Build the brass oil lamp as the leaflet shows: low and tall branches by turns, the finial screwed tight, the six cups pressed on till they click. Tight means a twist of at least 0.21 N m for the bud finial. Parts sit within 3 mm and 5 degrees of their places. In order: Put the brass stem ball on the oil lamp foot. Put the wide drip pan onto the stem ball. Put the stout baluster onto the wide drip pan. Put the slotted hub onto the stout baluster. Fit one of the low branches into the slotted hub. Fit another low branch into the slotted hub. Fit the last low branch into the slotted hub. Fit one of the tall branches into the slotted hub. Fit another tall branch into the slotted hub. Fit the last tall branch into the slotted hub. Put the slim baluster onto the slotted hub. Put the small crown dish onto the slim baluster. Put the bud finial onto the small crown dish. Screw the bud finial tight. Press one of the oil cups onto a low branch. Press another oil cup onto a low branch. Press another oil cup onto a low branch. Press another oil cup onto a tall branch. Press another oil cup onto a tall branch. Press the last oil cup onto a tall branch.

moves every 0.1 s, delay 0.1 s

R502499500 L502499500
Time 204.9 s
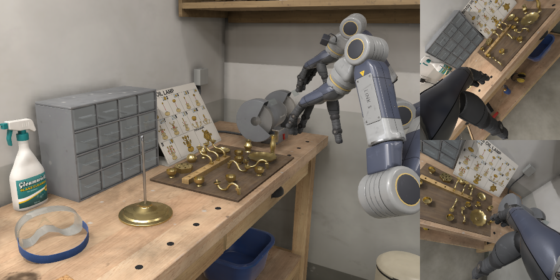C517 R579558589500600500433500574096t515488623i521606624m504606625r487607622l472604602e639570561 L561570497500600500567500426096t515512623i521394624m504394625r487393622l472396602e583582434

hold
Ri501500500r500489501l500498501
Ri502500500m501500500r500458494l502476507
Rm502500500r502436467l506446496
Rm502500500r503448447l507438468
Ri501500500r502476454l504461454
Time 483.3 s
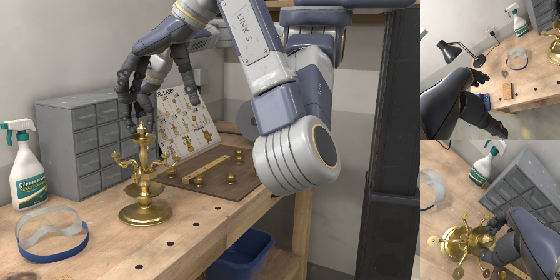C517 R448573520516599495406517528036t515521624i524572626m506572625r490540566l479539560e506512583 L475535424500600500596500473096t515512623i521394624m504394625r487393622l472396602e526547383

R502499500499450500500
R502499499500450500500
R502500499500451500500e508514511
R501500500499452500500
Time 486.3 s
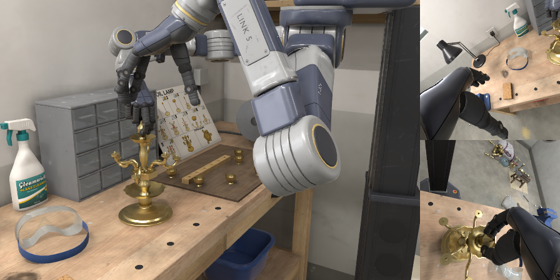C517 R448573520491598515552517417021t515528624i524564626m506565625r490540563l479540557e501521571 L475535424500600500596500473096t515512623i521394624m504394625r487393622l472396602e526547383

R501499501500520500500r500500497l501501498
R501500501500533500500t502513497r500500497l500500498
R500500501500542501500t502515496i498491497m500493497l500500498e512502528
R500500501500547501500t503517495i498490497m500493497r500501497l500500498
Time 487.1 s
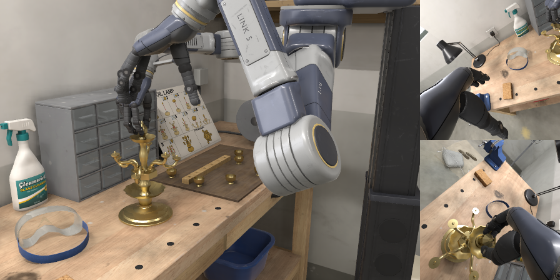C517 R448573520511598515442518421020t514528624i524563626m506564625r490541557l479541552e510519590 L475534424500600500596500473096t515512623i521394624m504394625r487393622l472396602e526547383

R501500502500549500500e502491504
R501500502500549500500r499501499
R501500502500550500500
R502500502500551500500
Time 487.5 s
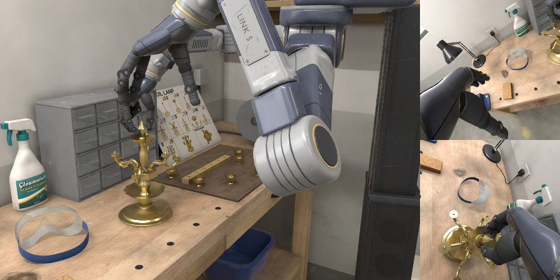C517 R448573520517598503403517481020t514528624i524563626m506564625r490542556l478542551e510516589 L475535424500600500596500473096t515512623i521394624m504394625r487393622l472396602e526547383

R502500502500552499500
R502500501501551499500e484495472
R502500501501551500500
R502500502500551500500e484495467
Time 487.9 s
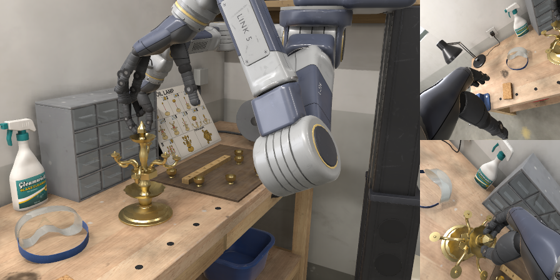C517 R448573520514599491418517554020t514528624i524563626m506564625r490542556l478542551e504514578 L475535424500600500596500473096t515512623i521394624m504394625r487393622l472396602e526547382

R502500502500551499500
R502500501500551499500e488503465
R503500501500551500500
R503500501500551500500
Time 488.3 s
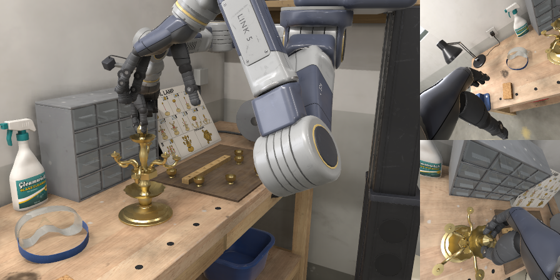C517 R448573521503599484479517596020t514528624i524563626m506564625r490542556l478542551e499515565 L475535424500600500596500473096t515512623i521394624m504394625r487393622l472396602e526547382

R503500501499549499500e494507470
R503500500499544499500
R502500500500536500500t505518495r500501500
R502500500500525500500
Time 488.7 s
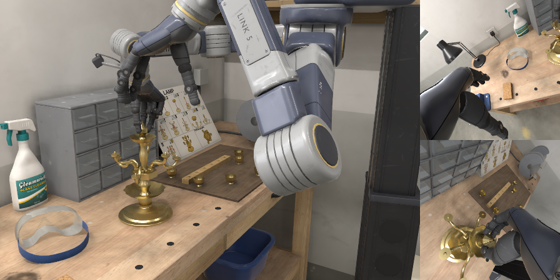C517 R448573521493599485542517589020t514528624i524563626m506564625r490542556l478542551e498518554 L475535424500600500596500473096t515512623i521394624m504394625r487393622l472396602e527547383

R502500500499515500500e499497493
hold
Rt504515496i498491497m500494498
Rt504517495i498490496m500493497
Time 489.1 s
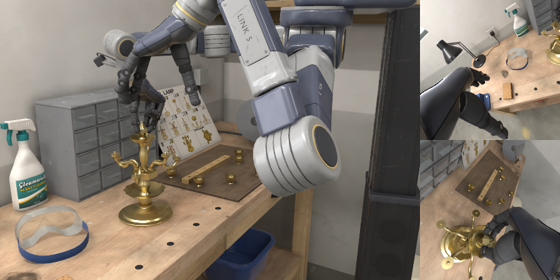C517 R448573521491599486553517583020t515528624i524563626m506564625r490543556l478542551e498517553 L475535424500600500596500473096t515512623i521394624m504394625r487393622l472396602e526547383

Rt504518495
Rt503513497i499492498m500495498
Rt501504499i500498500m500498500
Rt500499500i500501500m500501500
Rt500497500i499502500m500502500
Rt500496500i499503500m500503500
Rt500495500i500505500m500504500
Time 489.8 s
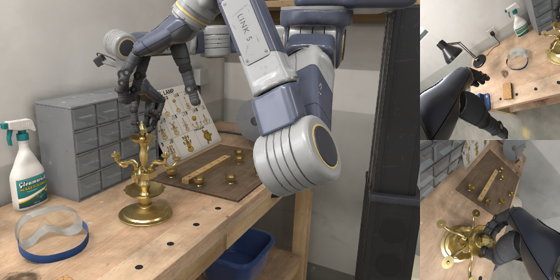C517 R448573521491598485553517583025t515526624i524566626m506566625r490543556l478542551e498517553 L475535424500600500596500473096t515512623i521394624m504394625r487393622l472396602e526547383

Rt500495500i500508500m500507500r500500503l500500503
R502499501t500497500i500506500r500499504l501498505
Ri500503500m501503500r500498507l501497505
Rl501498504
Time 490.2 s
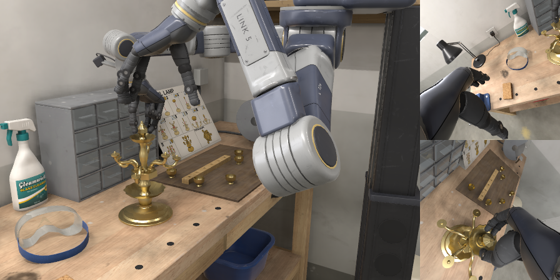C517 R448573520491598485553517583037t515521624i524573626m506573625r490542559l479541554e498517553 L475535424500600500596500473096t515512623i521394624m504394625r487393622l472396602e526547383

R502499501500499500500i500499500r500500503l500500503
R501499501500491500500r500500502l500500502
R501499501500481500500r500500502l500500502
R501500501500468500500
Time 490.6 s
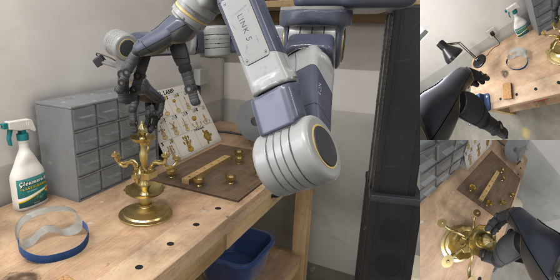C517 R448573520493598484545517588037t515521624i524573626m507573625r490541564l479539558e498517555 L475535424500600500596500473096t515512623i521394624m504394625r487393622l472396602e526547383

R501500501500457501500
R501499501500451501500r500499501e504491526
R501499501500449500500
R501500501500448500500e508492530
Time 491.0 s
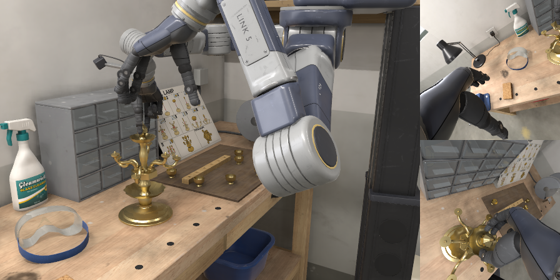C517 R448573520503599483481517597037t515521624i524572626m507573625r490541565l479539559e499514566 L475535424500600500596500473096t515512623i521394624m504394625r487393622l472396602e526547383

R500500500499448500500
R500499500499448500500e512495532
R501499500500448500500
R502499499500448500500e515502529
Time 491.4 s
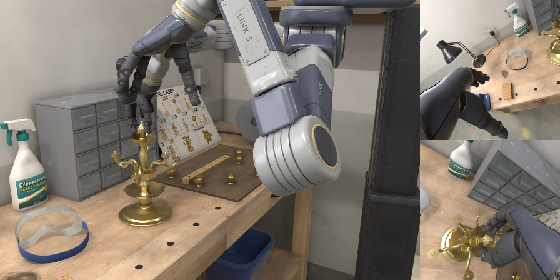C517 R448573520515598491418517554037t515521624i524572626m507573625r490540566l479539559e504512580 L475535424500600500596500473096t515512623i521394624m504394625r487393622l472396602e526547383

R502500499499448500500e515505528
R502500500499448500500
R501499500499450500500e511509517
R501499499499451500500
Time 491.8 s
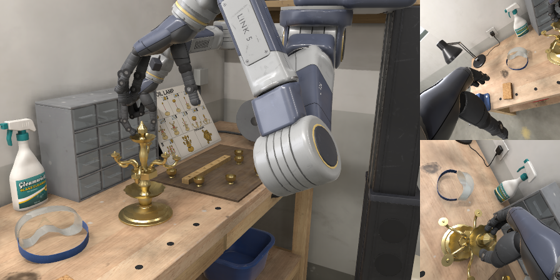C517 R448573520518598504404518480037t515521624i524572626m507573625r490540566l479539559e510514590 L475535424500600500596500473096t515512623i521394624m504394625r487393622l472396602e526547383

R501499500500452500500
R502500500500452500500
R503500500499452500500e496513492
R503500500499451500500
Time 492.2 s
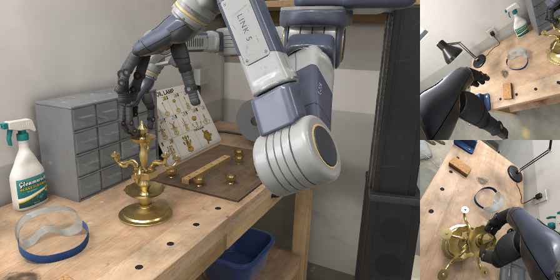C517 R448573520511598515442518421037t515521624i524572626m507573625r490540566l479539559e510521589 L475535424500600500596500473096t515512623i521394624m504394625r487393622l472396602e526547383

R503499500499449501500
R503499500500447501500e483501471
R503500501500447500500
R502499501500451500500
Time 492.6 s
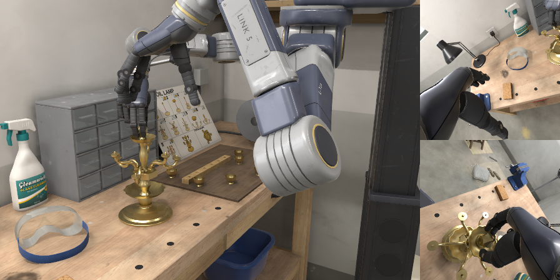C517 R448573520497598518514518403037t515521624i524572626m507573625r490540566l479539559e504522578 L475535424500600500596500473096t515512623i521394624m504394625r487393622l472396602e526547383

R503499501500456500500
R503499502500466500500
R502499502500479500500e495494481
R502500502500490501500
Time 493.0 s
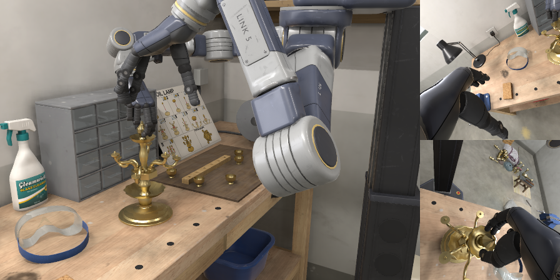C517 R448573520489599513566517426037t515521624i524572626m507573625r490540566l479539559e500520566 L475535424500600500596500473096t515512623i521394624m504394625r487393622l472396602e526547383

R502500501500496501500
hold
hold
Rt500501500i500497500m500499500
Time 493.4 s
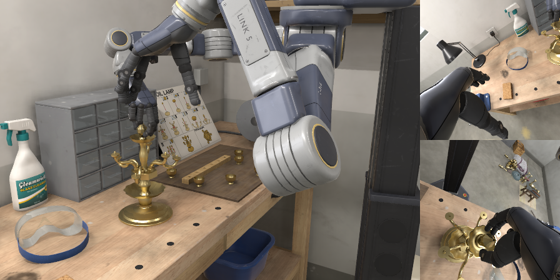C517 R448573520488598512570517431037t515521624i524572626m507573625r490540566l479539559e500520566 L475535424500600500596500473096t515512623i521394624m504394625r487393622l472396602e526547383

Rt500505500i500493500m500495500
hold
Rt500505500i500493499m500495500
Rt500504500i500493499m500495500
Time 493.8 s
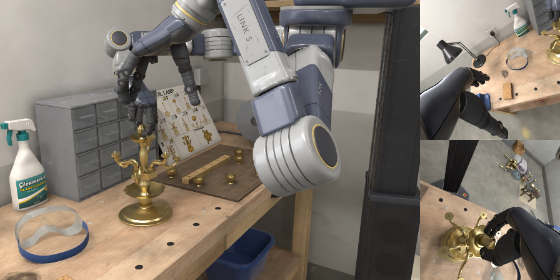C517 R448573520487598512570517431026t515525624i524566626m507568625r490540566l479539559e500520566 L475535424500600500596500473096t515512623i521394624m504394625r487393622l472396602e526547383

Rt500504500i500498500m500495500
Rt500499500m500495500
Rt500502499i499497499m500499499
Rt501509498i499494498m500497498r500500499l500500499
Rt501515496i499492497m499495497r500500497l501500497
Ri499493498
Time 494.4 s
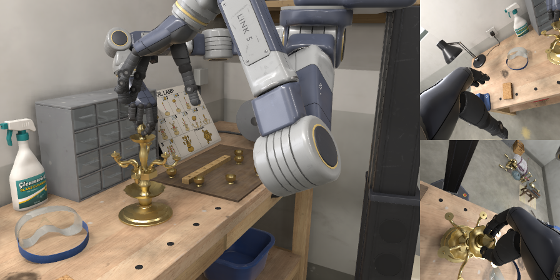C517 R448573520488598512570517430022t515527624i524564625m507565625r490540565l479539558e500520566 L475535424500600500596500473096t515512623i521394624m504394625r487393622l472396602e526547383

R501499501500505500500i498492498r500500497
R501499501500514500500t501512497m500494498r500500497l501500498
R501499500500526500500l500500498e506503519
R500499500500538500500t502513497i499491498r500500497l500500498
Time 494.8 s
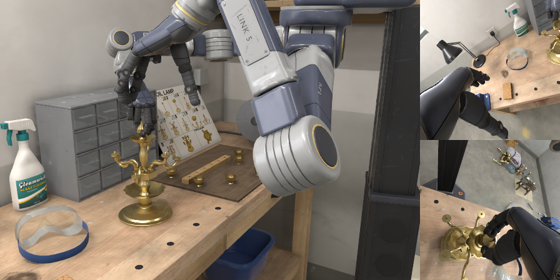C517 R448573520491598515553517417021t514528624i524564626m506564625r490540561l479539555e501521571 L475535424500600500596500473096t515512623i521394624m504394625r487393622l472396602e526547383

R500500501500546500500t502515496i499490497m500493498r500500497l500500498e515506534
R500499501500551501500t502516496l500501498
R500499501500552501500t502517495r500501498l500501498e516500531
R500500501500551500500m500492497r500501498l500501498
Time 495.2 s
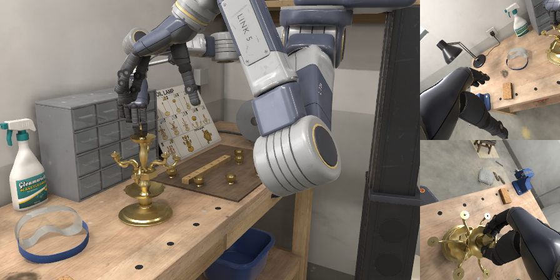C517 R448573520503598517484518403021t514528624i525563626m506564625r490540558l479540553e508523585 L475535424500600500596500473096t515512623i521394624m504394625r487393622l472396602e526547383

R500500501500550500500e510489518
R500499502500549500500
R500499502500548500500t503517495r500501499l500501499
R501500502500548500500
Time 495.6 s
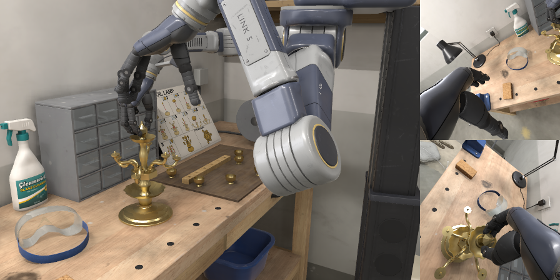C517 R448573520514598511422518439021t514528624i525563625m507564625r490541557l478541551e511517591 L475535424500600500596500473096t515512623i521394624m504394625r487393622l472396602e526547383

R501500502500549500500
R501500502500551500500r499502499
R501500502500553500500
R501500502500553500500e484494473
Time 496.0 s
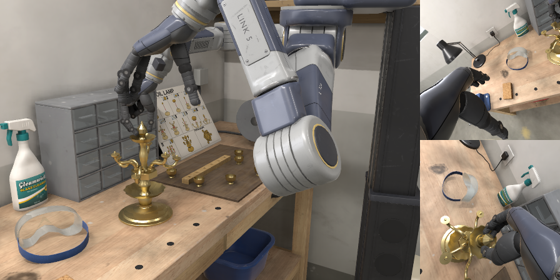C517 R448573520517599498402517510021t514528624i525563625m507564625r490543556l478542551e508514586 L475535424500600500596500473096t515512623i521394624m504394625r487393622l472396602e526547383

R502500502501553499500
R502500502501553499500e484500467
R502500502500553500500
R503500502500553500500e488506466
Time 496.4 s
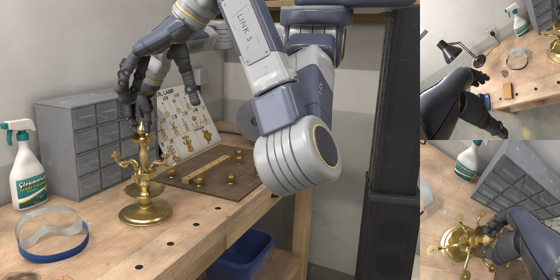C517 R448573521510599487438517577021t513528624i525563625m507564625r490543556l478542551e501513573 L475535424500600500596500473096t515512623i521394624m504394625r487393622l472396602e526547383

R503500502500554499500
R503500501500554499500t505518495e492506466
R503500501500552500500
R503500501500547500500
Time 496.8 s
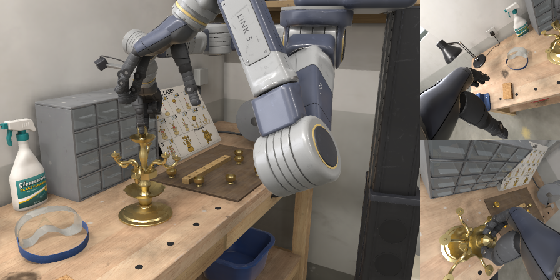C517 R448573521497599484512516598021t513528624i525563625m507564625r490543556l478542551e498516559 L475535424500600500596500473096t515512623i521394624m504394625r487393622l472396602e526547382

R502500500499539499500
R502500501499527499500
R502500501499516500500e499499492
R501500501499508500500
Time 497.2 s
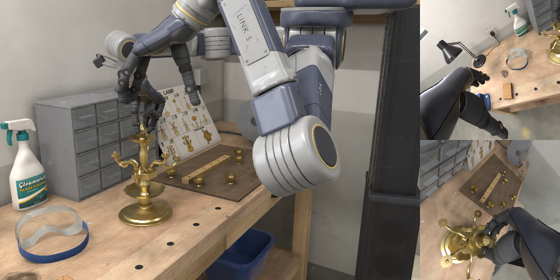C517 R448573521491599486552516584021t514528624i525563625m507564625r490543556l478542551e498518553 L475535424500600500596500473096t515512623i521394624m504394625r487393622l472396602e526547382

hold
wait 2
Rt504512497i498494498m499495498
Rt501504499i499498499m500498499
Rt500499500i500501500m500501500
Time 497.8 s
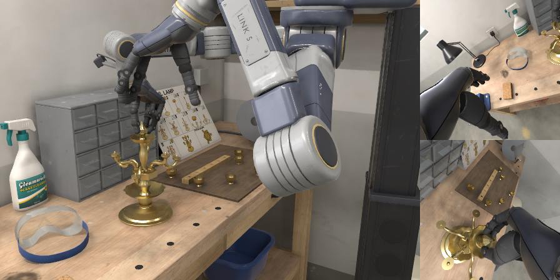C517 R448573521491599486554516583021t514528624i524563625m506564625r490543556l478542551e498518553 L475535424500600500596500473096t515512623i521394624m504394625r487393622l472396602e526547383

Rt500498500i501502500m501502500
Rt500497500i501503500m500503500
R502500500t501496500i500505500m500504500
Rt501495500i499507500m500507500r500499502l500499501
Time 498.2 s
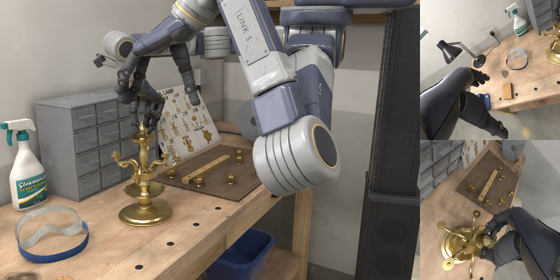C517 R448573521491599486554517582027t513525624i525566625m507567625r490543556l478542551e498518553 L475535424500600500596500473096t515512623i521394624m504394625r487393622l472396602e526547383

Rt501497500i499506500m500505500r500498506l501498505
Rt501499500r500498505
Rr500499507l501498504
R502499501500498500500r500499505l500499504
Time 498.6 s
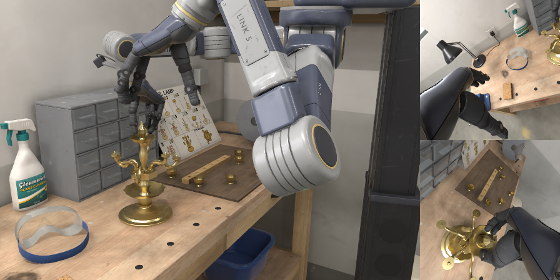C517 R448573521491599486554517582036t514521624i524572625m507573625r490541561l479540555e498518553 L475535424500600500596500473096t515512623i521394624m504394625r487393622l472396602e526547383

R501499501500491500500r500499504l500500504
R501499501500482500500r500500502
R501500501500470500500r500500501e502494514
R501499502500460500500
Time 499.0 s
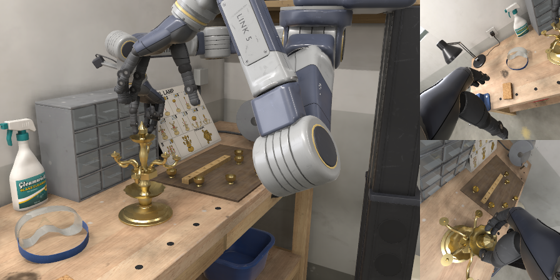C517 R448573520494599484536517592036t515521624i524572625m507573625r490540566l478539559e498517556 L475535424500600500596500473096t515512623i521394624m504394625r487393622l472396602e526547382

R500499501500454500500
R500499501499451500500e506492528
R501500501499450500500
R501499500500450500500e508493530
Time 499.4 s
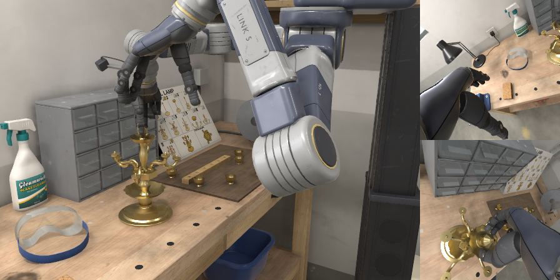C517 R448573521506598484468517593036t515521624i524572625m507573625r490540566l478539559e500514569 L475534424500600500596500473096t515512623i521394624m504394625r487393622l472396602e526547383

R501499499500450500500
R500499499500450500500e512496529
R501500499499450500500
R501499500499450500500e514503528
